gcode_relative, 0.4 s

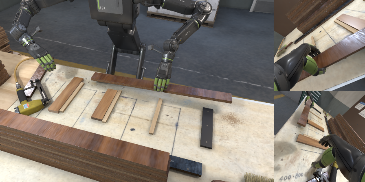R 483 -231 131, 4 17 -98, 30 94 17, 78, tips 15 0 124, 21 93 125, 4 93 125, -12 93 121, -28 95 107. L 394 376 64, 6 -9 -99, -100 -1 -6, 55, tips 15 -12 124, 21 -81 125, 4 -81 125, -13 -82 122, -27 -78 110. Camera 1214 496 785, -70 -20 -68, -28 96 0

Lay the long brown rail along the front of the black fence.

T1 G91 G1 X0.0 Y0.0 Z0.0 A0.0 B0.0 C0.0 S78.2
T2 G91 G1 X58.3 Y-20.9 Z-1.7 A-0.3 B-0.4 C0.1 S39.7
T2 M100 (ring) 0.8 1.1 -0.8
